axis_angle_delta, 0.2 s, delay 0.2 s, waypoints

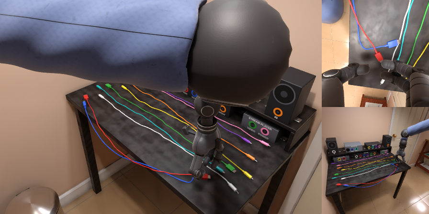R 170 -880 59, -8 -7 -99, 68 -73 0, 26, tips 0 -25 158, 15 23 160, -15 24 160. Base. Camera -411 -650 775, 80 -10 -60, -12 -99 1

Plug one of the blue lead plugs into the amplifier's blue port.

position: 0.7 -0.4 0.0; rotation: -0.02 -0.01 1.00 16.6; gripper: 2.6; thumb: 0.0 0.0 0.0; index: 0.0 0.1 0.0; middle: 0.0 0.1 0.1
base: 0.0 0.0 0.0
